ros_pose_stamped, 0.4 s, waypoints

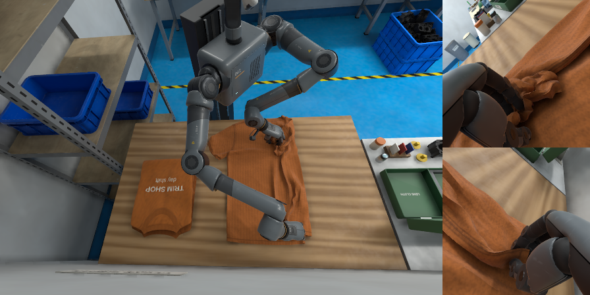R 657 -344 19, 2 2 -100, 76 65 3, 0, tips 18 48 117, 25 62 123, 6 62 122, -14 64 121. L 350 -40 21, 7 6 -100, -81 -58 -9, 25, tips 17 -27 123, 25 -68 125, 6 -69 125, -14 -67 121. Base. Camera 565 -567 957, -38 30 -87, 73 68 -8
right_pose: {position: {x: 0.6567, y: -0.3437, z: 0.0186}, orientation: {x: 0.420, y: 0.907, z: 0.015, w: 0.004}}
right_gripper: {position: 0.0000}
right_thumb: {thumb_x: 0.0185, thumb_y: 0.0484, thumb_z: 0.1167}
right_index: {index_x: 0.0249, index_y: 0.0615, index_z: 0.1228}
right_middle: {middle_x: 0.0056, middle_y: 0.0622, middle_z: 0.1222}
right_ring: {ring_x: -0.0141, ring_y: 0.0644, ring_z: 0.1210}
left_pose: {position: {x: 0.3502, y: -0.0397, z: 0.0213}, orientation: {x: -0.888, y: 0.459, z: -0.016, w: 0.043}}
left_gripper: {position: 0.0248}
left_thumb: {thumb_x: 0.0170, thumb_y: -0.0275, thumb_z: 0.1231}
left_index: {index_x: 0.0255, index_y: -0.0684, index_z: 0.1246}
left_middle: {middle_x: 0.0056, middle_y: -0.0693, middle_z: 0.1245}
left_ring: {ring_x: -0.0144, ring_y: -0.0670, ring_z: 0.1214}
base: {forward: 0.0000, left: 0.0000, turn_left: 0.000}

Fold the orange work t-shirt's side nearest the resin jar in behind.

right_pose: {position: {x: 0.6615, y: -0.3401, z: 0.0188}, orientation: {x: 0.420, y: 0.907, z: 0.026, w: 0.008}}
right_thumb: {thumb_x: 0.0185, thumb_y: 0.0478, thumb_z: 0.1188}
right_index: {index_x: 0.0239, index_y: 0.0549, index_z: 0.1215}
right_middle: {middle_x: 0.0056, middle_y: 0.0584, middle_z: 0.1229}
right_ring: {ring_x: -0.0140, ring_y: 0.0587, ring_z: 0.1210}
left_pose: {position: {x: 0.3556, y: -0.0369, z: 0.0207}, orientation: {x: -0.887, y: 0.458, z: -0.026, w: 0.059}}
left_gripper: {position: 0.0000}
left_thumb: {thumb_x: 0.0219, thumb_y: -0.0664, thumb_z: 0.1059}
left_index: {index_x: 0.0237, index_y: -0.0458, index_z: 0.1171}
left_middle: {middle_x: 0.0056, middle_y: -0.0569, middle_z: 0.1202}
left_ring: {ring_x: -0.0142, ring_y: -0.0624, ring_z: 0.1214}
